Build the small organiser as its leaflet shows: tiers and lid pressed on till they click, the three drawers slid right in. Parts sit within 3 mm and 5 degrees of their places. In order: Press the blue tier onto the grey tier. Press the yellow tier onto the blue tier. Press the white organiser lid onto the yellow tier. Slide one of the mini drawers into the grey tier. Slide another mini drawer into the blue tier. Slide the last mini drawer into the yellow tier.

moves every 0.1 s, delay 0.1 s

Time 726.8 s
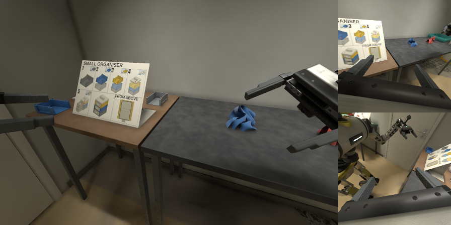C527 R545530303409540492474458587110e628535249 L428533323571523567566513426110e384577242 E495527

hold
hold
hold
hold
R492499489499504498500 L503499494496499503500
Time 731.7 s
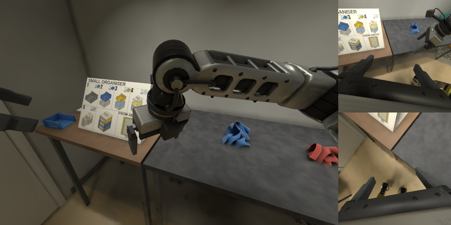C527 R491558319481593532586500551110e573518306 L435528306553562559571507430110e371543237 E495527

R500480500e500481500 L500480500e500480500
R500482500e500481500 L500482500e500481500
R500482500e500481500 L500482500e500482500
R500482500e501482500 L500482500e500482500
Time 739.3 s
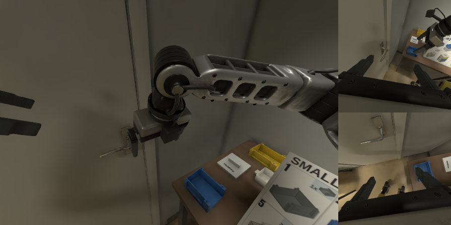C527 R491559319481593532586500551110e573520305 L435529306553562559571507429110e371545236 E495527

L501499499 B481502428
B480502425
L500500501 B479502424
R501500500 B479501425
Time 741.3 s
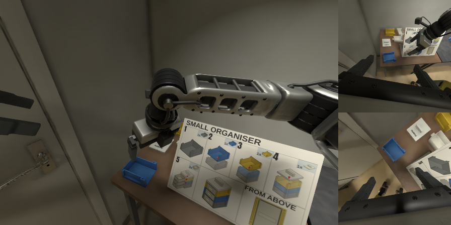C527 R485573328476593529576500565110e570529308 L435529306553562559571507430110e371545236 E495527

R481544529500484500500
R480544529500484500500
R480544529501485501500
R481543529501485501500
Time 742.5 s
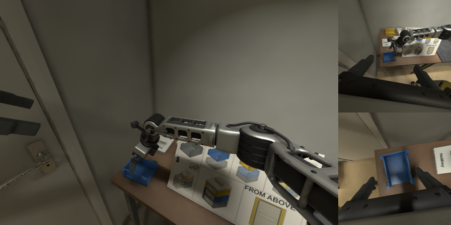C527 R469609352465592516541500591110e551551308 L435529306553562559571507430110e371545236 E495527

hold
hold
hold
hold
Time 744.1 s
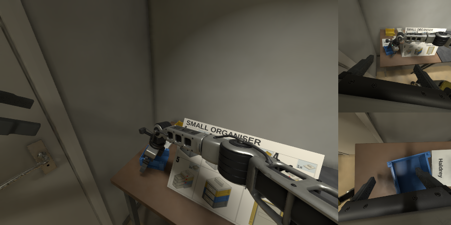C527 R473627364463592511529500596110e539559304 L435529306553562559571507430110e371545236 E495527

R499506500
hold
hold
hold
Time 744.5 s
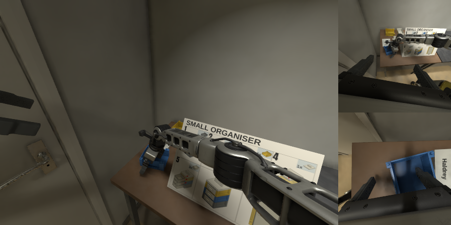C527 R473628364463592511529500596110e538560304 L435529306553562559571507430110e371545236 E495527

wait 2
R502486499 L495511493496499502500
R505472498 L490523485492497505500
R509463497500500499500 L486532478489495508500
R510462494499500497500 L482538474487495509500
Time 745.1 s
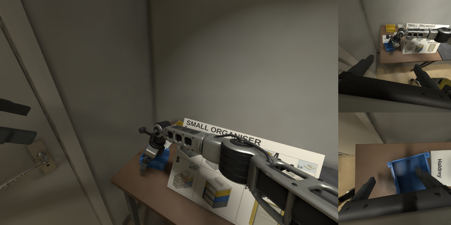C527 R475620364463592511529500596110e545555307 L432535302548568555572505431110e371549233 E495527

R513467487497501492500 L480541473485495509500
R515475480495501487500 L481540473485495509500e506525493
R516483477495501484500 L485532477488496508500e504514489
R516489476494501482500 L489523483491497505500e502506487
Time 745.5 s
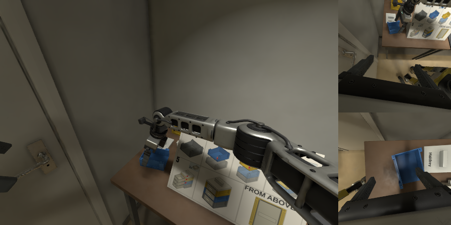C527 R480607358476597508530500595110e550547309 L424552291535583543577501436110e374560230 E495527

R516491476494501482500 L494512491495498503500e500501491
R515491477494501483500 L498504497
R512493481495501486500
R508495487496501490500
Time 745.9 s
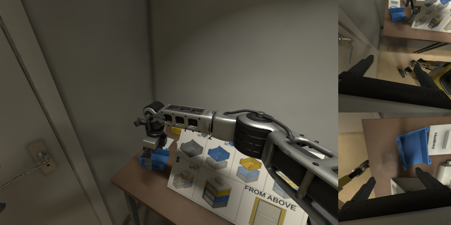C527 R487603348501600500532500595110e547542309 L422556288531587539578500438110e374561228 E495527

R504497493
R502499497499500498500
hold
hold
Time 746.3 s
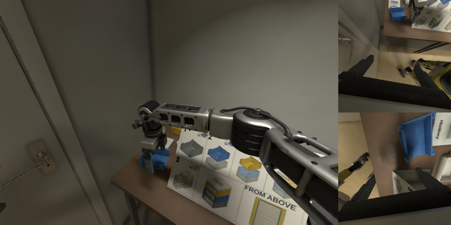C527 R489602345508600497533500595110e546541309 L422556288530587539578500438110e374561228 E495527

B501500500
B509500501
B524500501
B540500501
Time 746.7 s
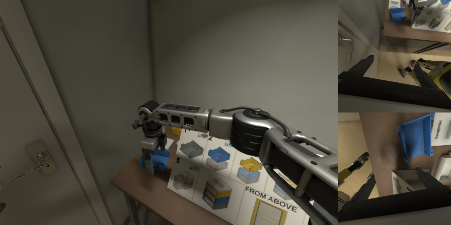C527 R489602345508600498532500595110e546541310 L422556288530587539578501438110e374561229 E495527

B549500501
B550500501
B544500501
B531500501
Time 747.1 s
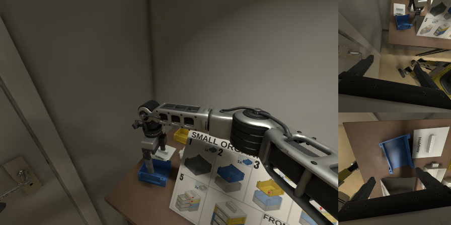C527 R489602345508600497533500595110e546541309 L422556288531587539578500438110e374560228 E495527

B514500501
hold
hold
hold
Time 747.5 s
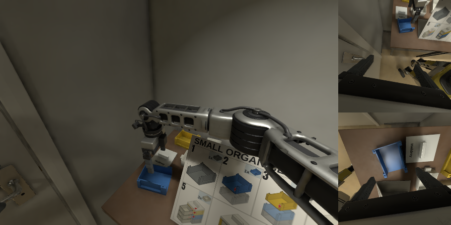C527 R489602345508600497532500595110e546541310 L422556288531587539578500438110e374561228 E495527

hold
hold
hold
R496509499500498499500
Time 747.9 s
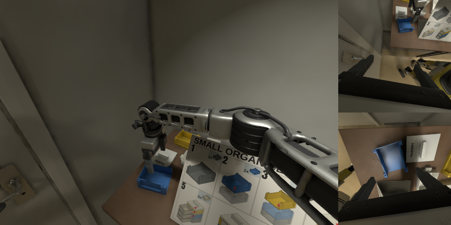C527 R489602345508600497533500595110e546541309 L422556288531587539578500438110e374561228 E495527

R492517498499496498500
R490518497499496498500
R492513498500497498500
R496509499
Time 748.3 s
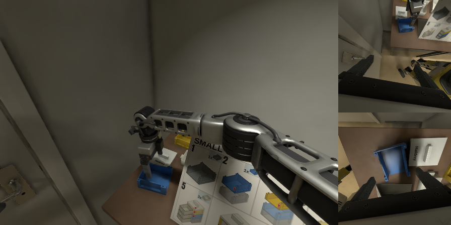C527 R485609344511599497528500596110e540544308 L422556288531587539578500438110e374561228 E495527

R498504500
R499501500
hold
hold
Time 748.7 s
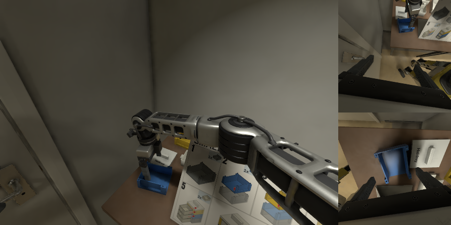C527 R485610344511599497527500596110e539545308 L422556288530587539578500438110e374561228 E495527

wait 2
R500513501
R500525502
R500531501
R501529501
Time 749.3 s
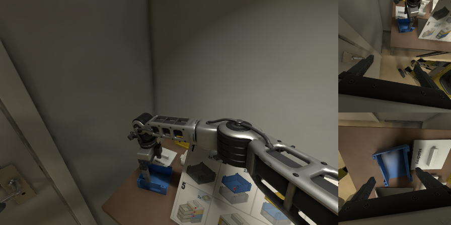C527 R485617345512599497527500596110e537549307 L422556288531587539578500438110e374561228 E495527

R501527500
R501523500
R501515500
R500507499
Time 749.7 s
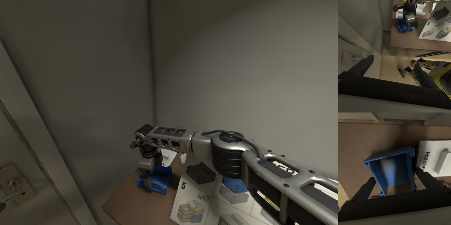C527 R485628345512599497527500596110e535554305 L422556288531587539578500438110e374561228 E495527

R500502500
hold
hold
hold
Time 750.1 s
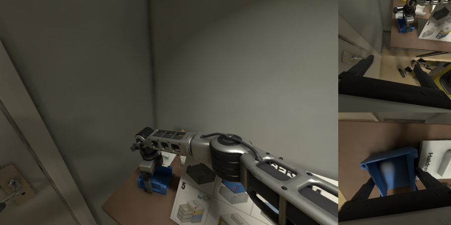C527 R485629345511599497527500596110e535555305 L422556288531587539578500438110e374561228 E495527

hold
R500500500500500500460
R500500500500500500460
R500500500500500500460
R500500500500500500490
R500492500500500500490
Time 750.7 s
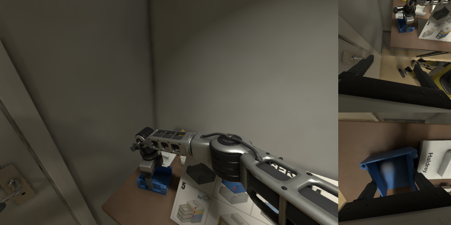C527 R485629345511599497527500596088e535555305 L422556288531587539578500438110e374561228 E495527

R500478500500500500490
R501464502500501500500
R503455503500503501500
R505450507500506501500
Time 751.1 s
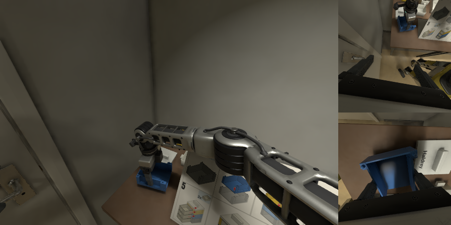C527 R486618345511599497528500596088e539547307 L422556288531587539578500438110e374561228 E495527

R507447510500510501500
R508446511500512502500
R509445512500512502500
R511446511500512501500
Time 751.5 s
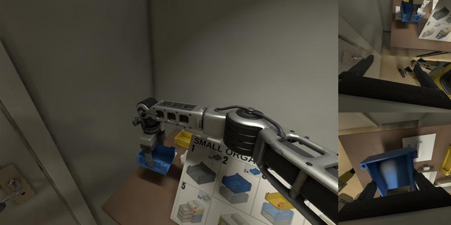C527 R489595349508600496542500591088e543536309 L422556288531587539578500438110e374561228 E495527

R514446511501513501500
R518447509501514501500
R523449506501515501500
R527451504500516500500
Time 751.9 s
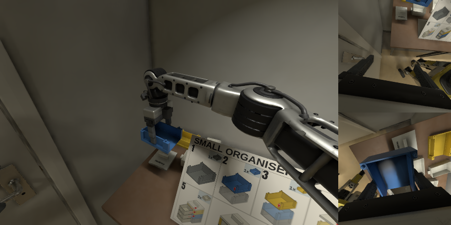C527 R495572353505600496559500581088e548524309 L422556288531587539578500438110e374561228 E495527

R531453502500517500500
R534456500500517500500
R538459498500518500500e527470491
R541463497500519500500e530468488
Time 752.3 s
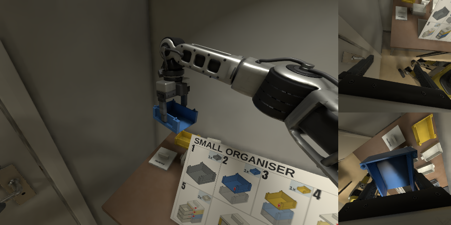C527 R509552354504600495578500563088e558513306 L422556288531587539578500438110e374561228 E495527

R544469495499519500500e532473487
R547481495499519499500e534480486
R548493495499519499500e537487486
R548504495499519500500e540497487
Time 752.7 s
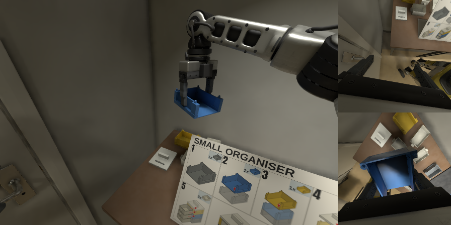C527 R529541352503600494592500538088e573504300 L422556288531587539578500438110e374560228 E495527

R549515495499519500500e542506488
R548525495499519500500e542512487
R546532495499518500500
R542536495499516500500
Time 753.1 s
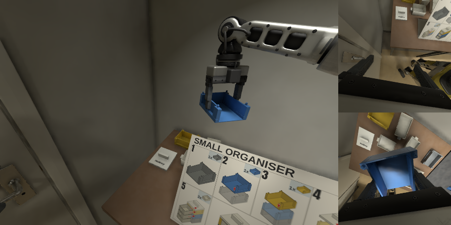C527 R549549350500600492599500511088e591509295 L422556288531587539578500438110e374561228 E495527

R540540496499515499500
R538542496499514499500
R536543496499513500500
R534543497499512500500
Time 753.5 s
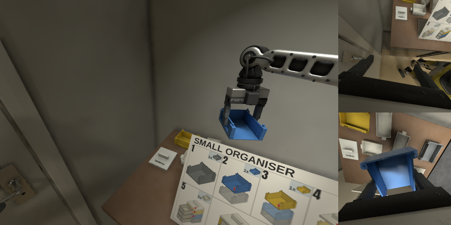C527 R566566348499600491599500488088e603517289 L422556288531587539578500438110e374561228 E495527

R534544497499512500500
R535545497500513500500
R535545496500513500500
R535544497500512500500
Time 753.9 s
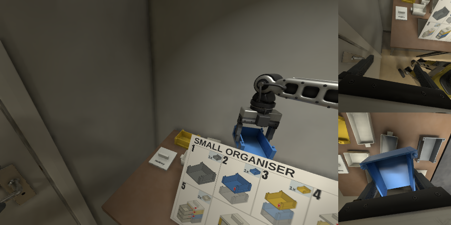C527 R581586346497599490595500470088e610526284 L422556288531587539578500438110e374561228 E495527

R534544497499512500500
R531540497499511500500
R525532497500509500500
R517520498500506500500
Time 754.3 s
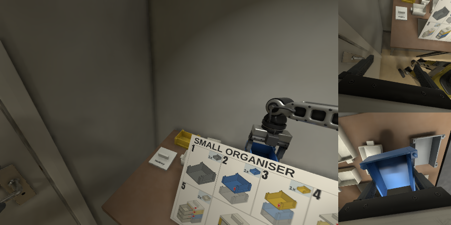C527 R595604345495599489589500454088e613533282 L422556288531587539578500438110e374561228 E495527

R508510499500503500500
R503504501
R501501500500501500500
hold
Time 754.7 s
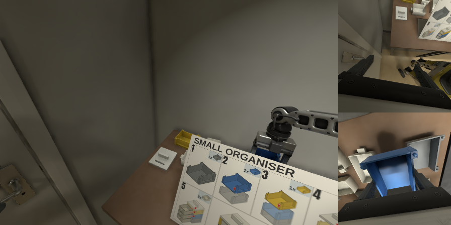C527 R599608344494599490587500450088e613534282 L422556288531587539578500438110e374561228 E495527

hold
hold
hold
R510501494
R521501488
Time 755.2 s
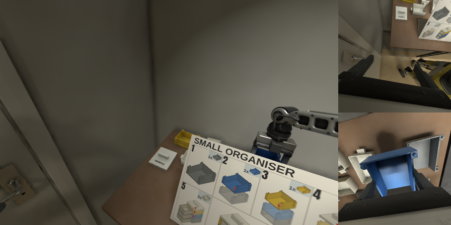C527 R599608344494599489587500450088e614534281 L422556288531587539578500438110e374561228 E495527

R532501482
R537502480
R537502480
R532503482500501499500
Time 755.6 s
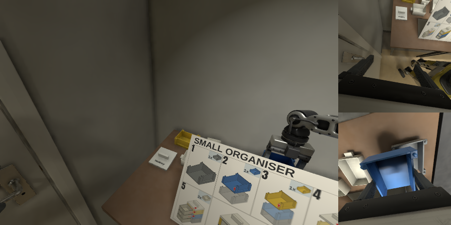C527 R613609336494599490587500450088e620535272 L422556288531587539578500438110e374561228 E495527

R522506488
R512510493
R505512497
R502513499
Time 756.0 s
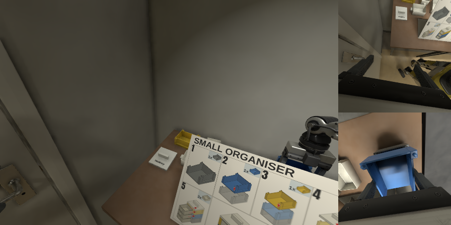C527 R621612332495599490586499449088e622537268 L422556288531587539578500438110e374561228 E495527

R500511500
R500508501
R500506501
R500507500
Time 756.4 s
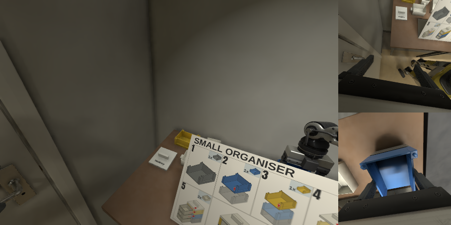C527 R621617332495599490586499449088e621538270 L422556288531587539578500438110e374561228 E495527

R500507500
R500510500
R500513500
R500516500e498500505
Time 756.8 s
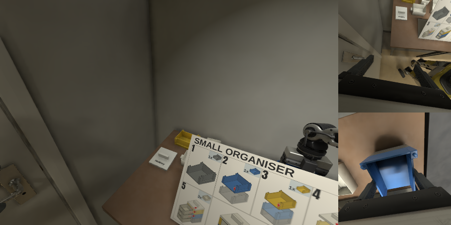C527 R622617332495599490586499449088e621538271 L422557288531587539578500438110e374561229 E495527

R500517500e498502503
R500519500500500500500e499505501
Re499506501
R500517499
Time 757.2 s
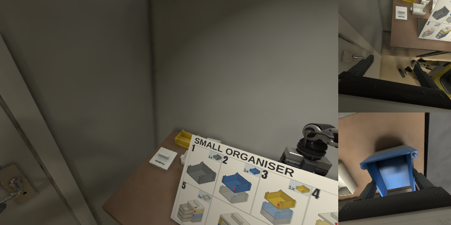C527 R622617333495599490586500449088e621538272 L422556288531587539578500438110e374560229 E495527

R500510499
R499503499
R499502500
hold
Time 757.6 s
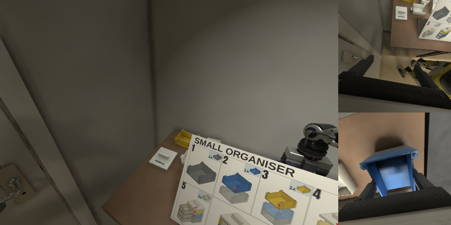C527 R621617332495599490586500449088e621537270 L422556288531587539578500438110e374560228 E495527

hold
hold
R499502500499500501523
hold
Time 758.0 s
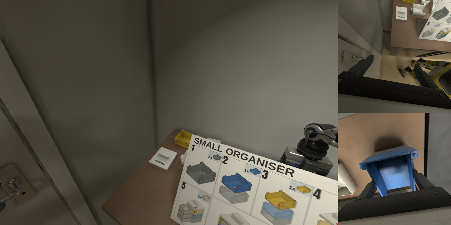C527 R621617332495599490586500449088e621537270 L422556288531587539578500438110e374560228 E495527

hold
hold
R500497499 L501500502500501500500
R501486500 L507497513500505500500
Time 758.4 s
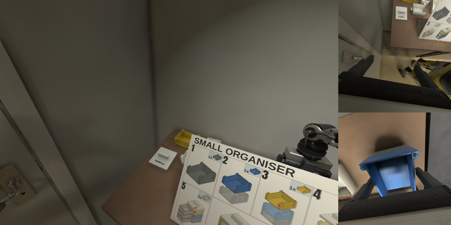C527 R621618332494599490586500449110e621537270 L422556288531587539578500438110e373560228 E495527

R501475502 L513494524500508500500
R500475502 L514494525500508500500
R499480501500499499500 L512496521500506499500
R499483501 L510497519501505499500e504424486
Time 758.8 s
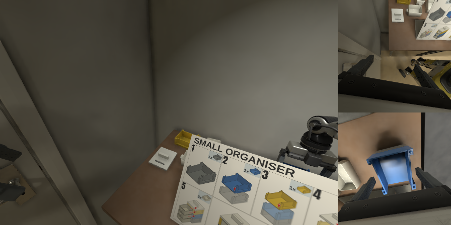C527 R621609332494599490586500449110e622535268 L427554297534587535571500430110e370534225 E495527

R499483501 L511497520501504500500e510432497
R497483501500499500500 L514498521501504500500e514444510
R485477503502494499500 L524504526500499501500e520443524
R471471505504490498500 L533511529499494501500e528442536
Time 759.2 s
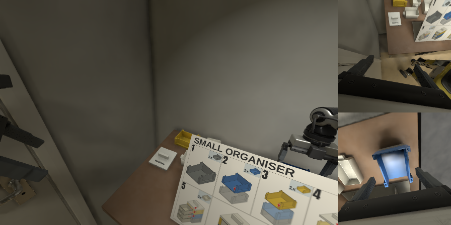C527 R620601333495599490587499451110e622533267 L433554305535587533568500426110e376506228 E495527

R461471506505487498500 L534515524498492501500e530453537
R456474506505485498500 L527513516499492501500e525469529
R454475506506484498500 L515507507500495500500e514484515
R455476506506485499500 L505502502e505495505
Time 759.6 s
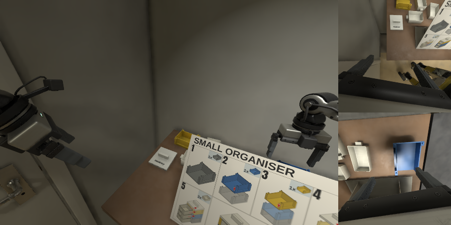C527 R603589335500600498595499470110e622530267 L445560314529589534575500434110e386491240 E495527

R463481505505488500500
R474487504503491500500 L500500500500500500500
R487494502
hold
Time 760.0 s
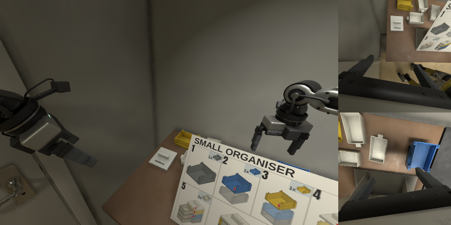C527 R589582337501600504599500486110e620528270 L445560314530589534576500435110e387491240 E495527

R499500500
hold
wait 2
B500500498
B500500491
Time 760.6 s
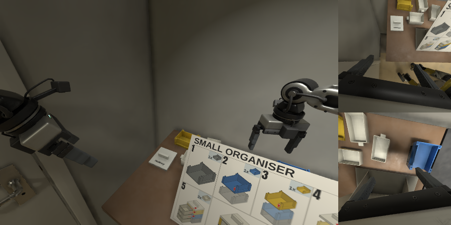C527 R588582338501600504599500486110e620528271 L445560314530589535576500435110e386491240 E495527

B501500480
R501500499 L501500500 B503500469
B504500459
R501500500 L501500501 B504500451
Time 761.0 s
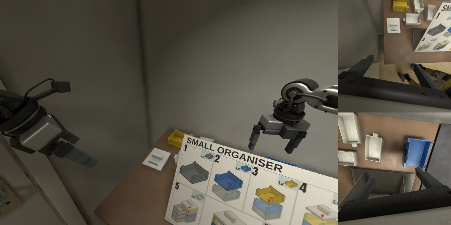C527 R588582337501600504599500486110e620528270 L446560314530589535576500435110e387491240 E495527

R501500500501500500500 B505500443
B505499436
R501500500 B506499429
L501500500 B506500425
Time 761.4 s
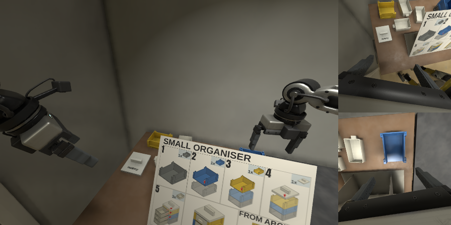C527 R589582337501600505599500486110e621528270 L446560314530589534576500435110e387491241 E495527

B507500422
L500500500 B507500420
B507499419
R501501500 B507499420
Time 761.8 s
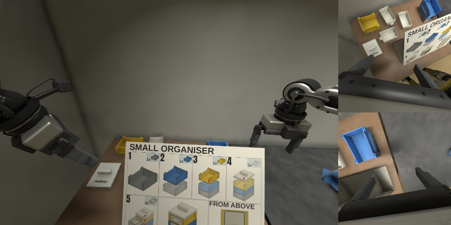C527 R589581337501600505599500486110e621528270 L446560314530589534576500435110e387491241 E495527

B507499423
B506500427
B505500432
B505500438
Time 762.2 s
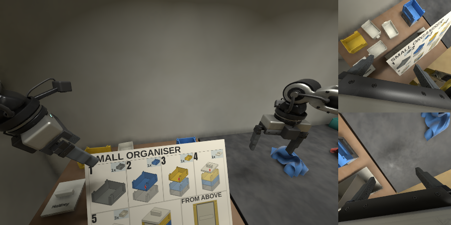C527 R589582337501600505599500486110e621528270 L446560314530589534576500435110e387491241 E495527

R499500500 B505500446
B504500454
L499500500 B503500463
L499500499 B502500473
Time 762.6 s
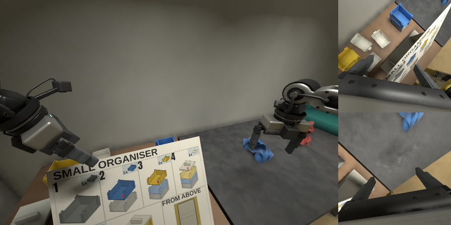C527 R589582337501600505599500486110e620528270 L446560314529589534576500435110e387491241 E495527

B501500484
R499500501 L499500499
hold
hold
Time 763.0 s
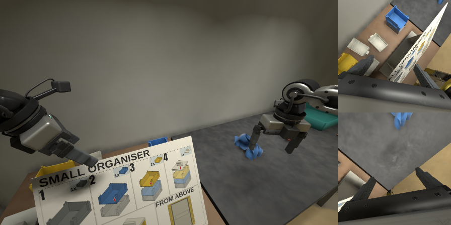C527 R588582337501600505599500486110e620528270 L446560314530589534576500435110e387491240 E495527

R500500500
R500500500
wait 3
Le496506501
Le492512503
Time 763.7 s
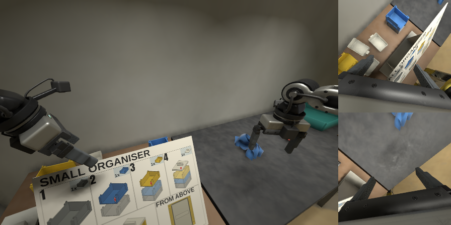C527 R588582337501600505599500486110e620528270 L446560314530589535576500435110e386492241 E495527

L498501499e489515502
L489506492499502501500e487518495
L479512484497504502500e483523485
L468516477496506504500e480532477
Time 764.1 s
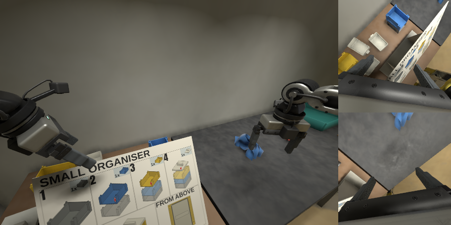C527 R588582337501600505599500486110e620528270 L442561312529590533574500433110e380500238 E495527

L462520472495508505500
L460521471495508505500
L461521473495508505500
L465520479495507505500
